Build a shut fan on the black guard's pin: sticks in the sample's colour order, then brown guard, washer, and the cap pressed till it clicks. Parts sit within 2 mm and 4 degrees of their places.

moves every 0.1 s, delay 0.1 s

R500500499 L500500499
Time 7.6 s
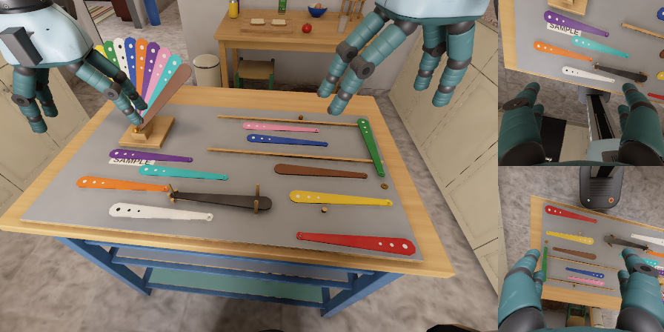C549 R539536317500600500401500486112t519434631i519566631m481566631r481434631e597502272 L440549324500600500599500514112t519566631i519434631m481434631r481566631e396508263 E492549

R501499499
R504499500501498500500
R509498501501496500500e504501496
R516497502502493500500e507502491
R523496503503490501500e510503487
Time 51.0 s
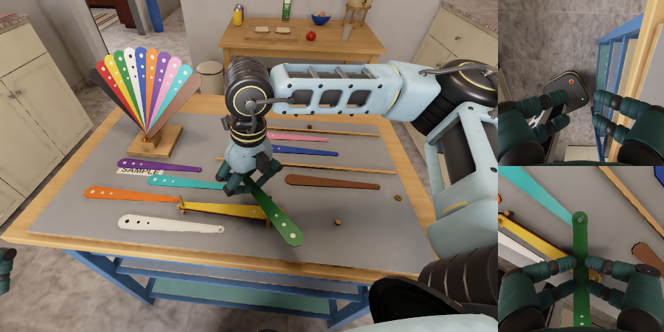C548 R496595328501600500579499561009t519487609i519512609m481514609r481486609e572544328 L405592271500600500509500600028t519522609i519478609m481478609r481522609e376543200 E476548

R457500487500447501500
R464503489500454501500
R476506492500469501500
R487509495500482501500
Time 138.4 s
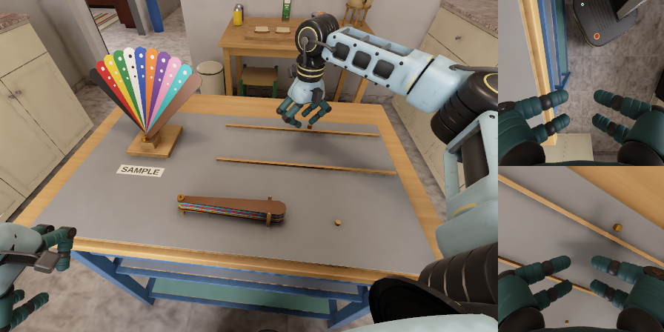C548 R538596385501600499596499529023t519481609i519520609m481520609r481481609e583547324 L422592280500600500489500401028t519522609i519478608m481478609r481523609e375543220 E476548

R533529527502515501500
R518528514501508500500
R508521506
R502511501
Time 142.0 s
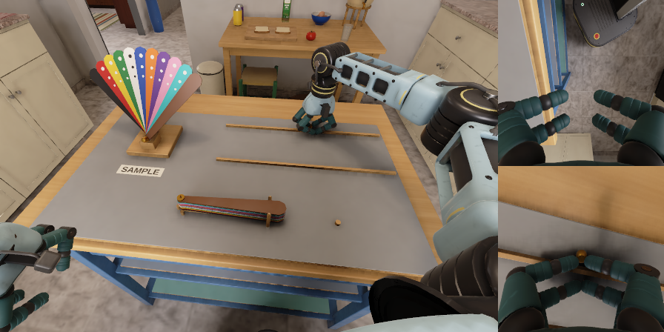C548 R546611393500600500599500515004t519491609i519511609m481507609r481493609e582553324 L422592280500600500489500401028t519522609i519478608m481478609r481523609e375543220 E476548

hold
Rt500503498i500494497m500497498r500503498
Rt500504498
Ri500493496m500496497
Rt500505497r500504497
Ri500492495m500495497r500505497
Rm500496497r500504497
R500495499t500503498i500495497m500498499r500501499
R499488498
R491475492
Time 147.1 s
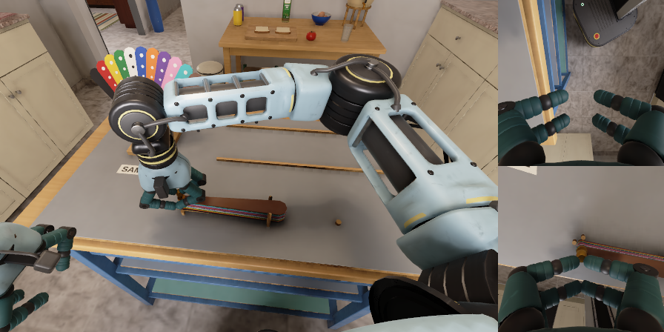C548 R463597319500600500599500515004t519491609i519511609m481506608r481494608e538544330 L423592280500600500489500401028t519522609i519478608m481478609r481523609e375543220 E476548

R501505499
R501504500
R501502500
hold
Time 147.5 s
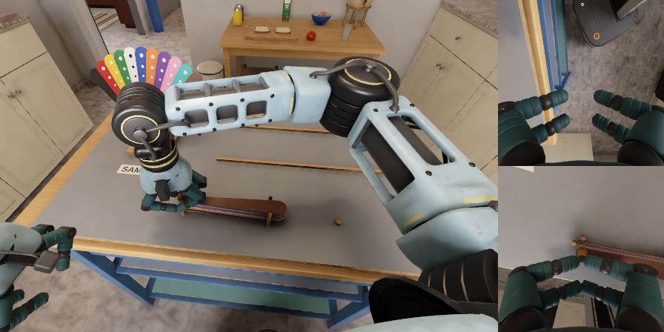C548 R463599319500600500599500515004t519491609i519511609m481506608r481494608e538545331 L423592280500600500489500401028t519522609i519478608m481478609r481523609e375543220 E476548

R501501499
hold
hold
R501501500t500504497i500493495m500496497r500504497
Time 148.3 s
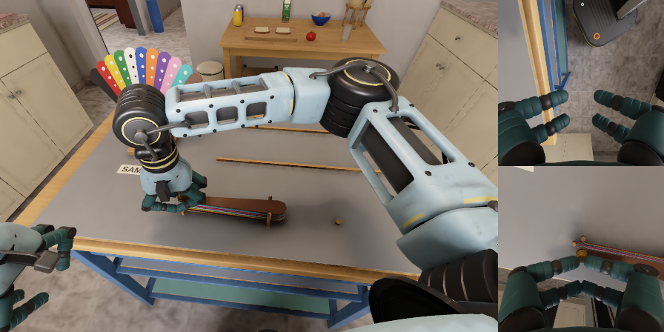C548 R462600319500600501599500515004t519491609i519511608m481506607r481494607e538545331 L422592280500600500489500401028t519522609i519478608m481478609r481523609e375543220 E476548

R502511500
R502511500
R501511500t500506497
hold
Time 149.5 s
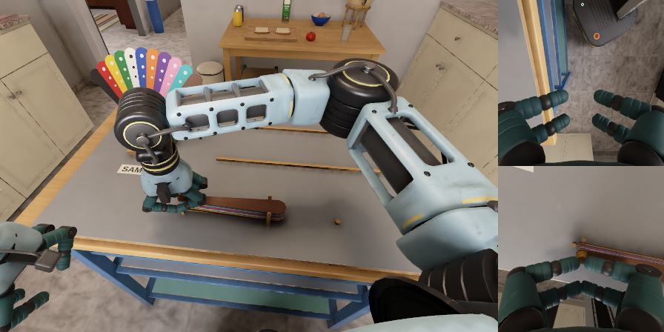C547 R462601320499600502599500515004t519491606i519511606m481506607r481494607e538545331 L422592280500600500489500401028t519522609i519478608m481478609r481523609e375543221 E476548

R502515500
hold
hold
hold
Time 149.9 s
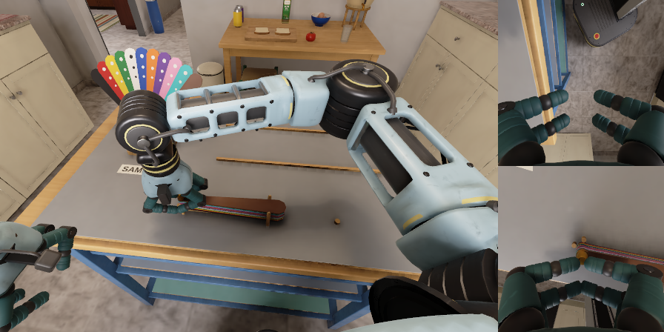C547 R462601320499600503599500515004t519492605i519512605m481506607r481494607e538546332 L422592280500600500489500401028t519522609i519478608m481478609r481523609e375543221 E476548

R502512500
R502510500
R502506500
R502501500
R502498500
R502497500
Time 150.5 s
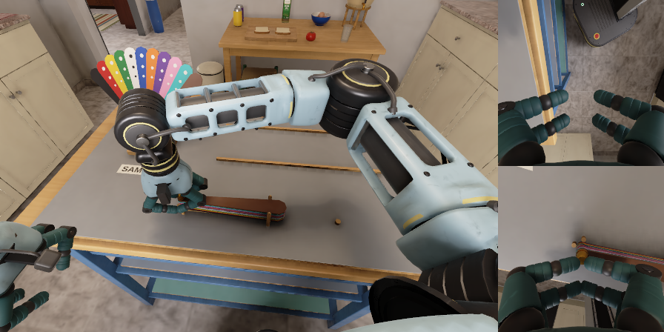C548 R462601319500600502599500515004t519492607i519511607m481506607r481494607e538545331 L422592280500600500489500401028t519522609i519478608m481478609r481523609e375543221 E476548

R502497500
hold
R501498499
R501499499
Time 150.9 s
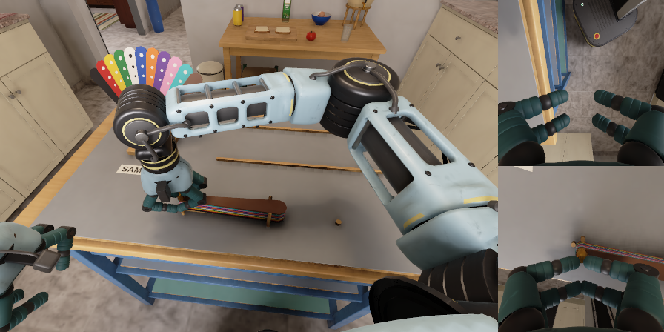C548 R463600319500600500599500515003t519491608i519511609m481506607r481494607e538545331 L422592280500600500489500401028t519522609i519478608m481478609r481523609e375543220 E476548

hold
hold
hold
hold
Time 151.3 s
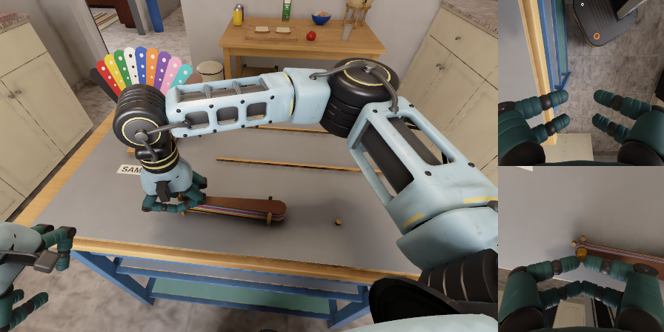C548 R463600319500600500599500515003t519491609i519511609m481506607r481494607e538545331 L423592280500600500489500401028t519522609i519478608m481478609r481523609e375543220 E476548

hold
R501500500
R501501500t500505497i500492495m500495497r500504497
Rt500502499i500497498m500498499r500502499
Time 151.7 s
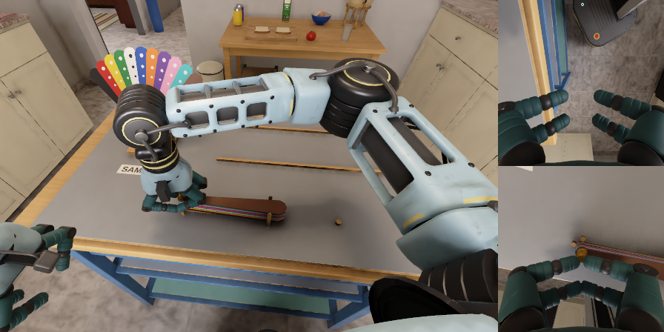C548 R463600319500600500599500515003t519491609i519511609m481506607r481494607e538545331 L423592280500600500489500401028t519522609i519478608m481478609r481523609e375543220 E476548

R501502499t500499500i500501500m500501500r500499500
Rt500496500i500504500m500503500r500497500
Rt500494500i500506500m500505500r500495500
Rt500486500i500515500m500514500r500486500
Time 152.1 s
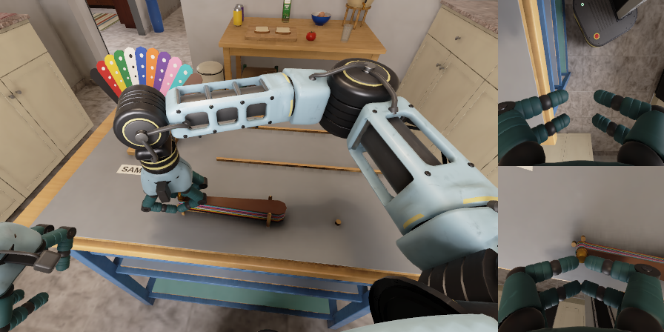C548 R463600319500600500599500515010t519488609i519514609m481508607r481491607e538545331 L422592280500600500489500401028t519522609i519478608m481478609r481523609e375543220 E476548

Rt500487500i500514500m500514501r500486501
Rt500492500i500507500m500511501
Rt500498500i500501500r500495501
Rr500498501
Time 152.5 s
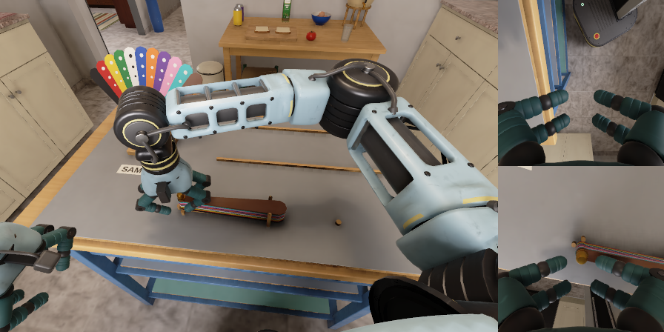C548 R463600319500600500599500515032t519476609i519525609m481521608r481479608e538545331 L423592280500600500489500401028t519522609i519478608m481478609r481523609e375543220 E476548

Ri500498500
R501499500
R501498500
R501493499
R502486499
R502475498e500485498
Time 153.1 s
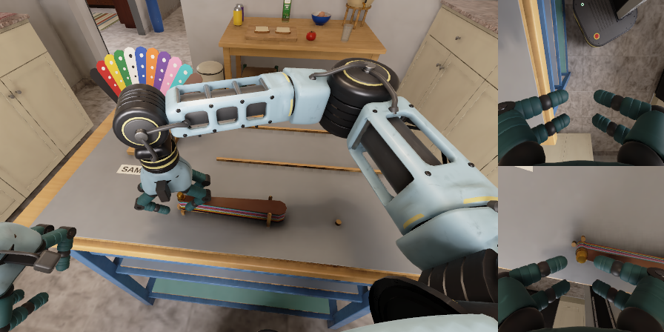C548 R463599319500600500599500515030t519477609i519523609m481522609r481478609e538545331 L423592280500600500489500401028t519522609i519478608m481478609r481523609e375543220 E476548

R503466496
R509463488
R515465478
R522468467
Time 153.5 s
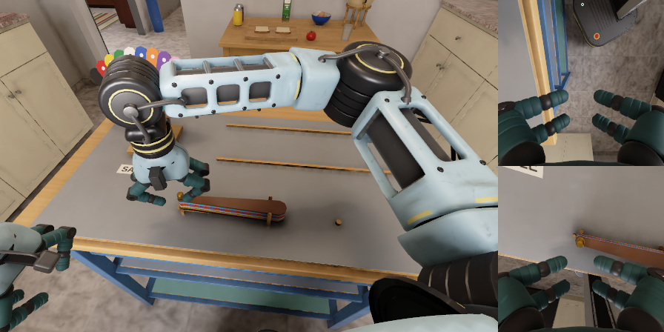C548 R465587315500600500599500515030t519477609i519523609m481522609r481478609e540538330 L423592280500600500489500401028t519522609i519478608m481478609r481523609e375543220 E476548

R526472462
R524478465
R519484474
R511491484
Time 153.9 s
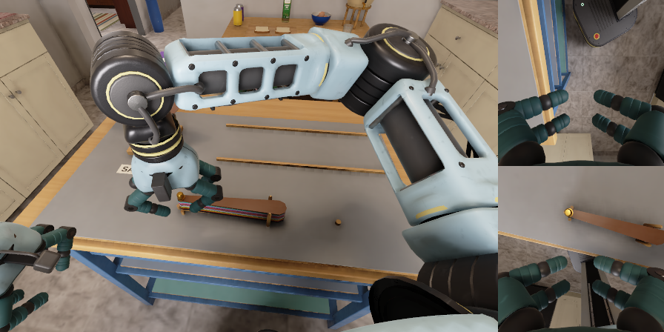C548 R472579305499600501599500515030t519477609i519523609m481522609r481478609e543535330 L422592280500600500489500401028t519522609i519478608m481478609r481523609e375543220 E476548

hold
R503499497
hold
hold
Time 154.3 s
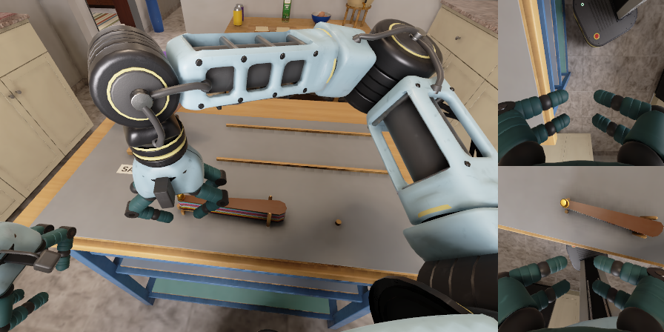C548 R473578302500600500599500515030t519477609i519523609m481522609r481478609e544533329 L422592280500600500489500401028t519522609i519478608m481478609r481523609e375543220 E476548

hold
hold
hold
hold
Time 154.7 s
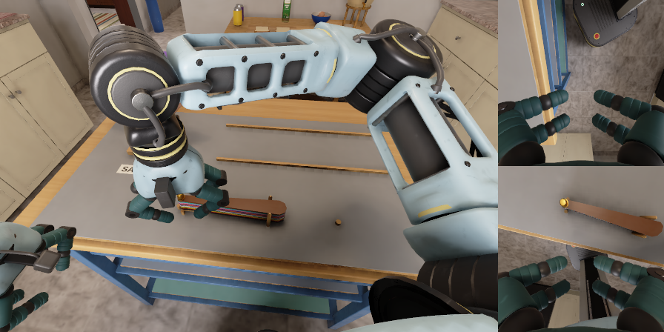C548 R474578302500600500599500515030t519477609i519523609m481522609r481478609e544534329 L422592280500600500489500401028t519522609i519478608m481478609r481523609e375543220 E476548

hold
hold
hold
hold
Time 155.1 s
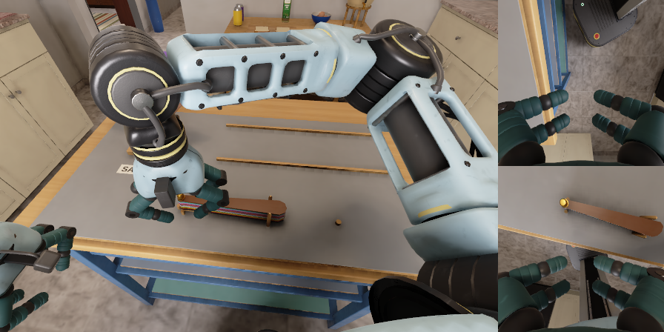C548 R474578302500600500599500515030t519477609i519523609m481522609r481478609e544534329 L422592280500600500489500401028t519522609i519478608m481478609r481523609e375543220 E476548

done
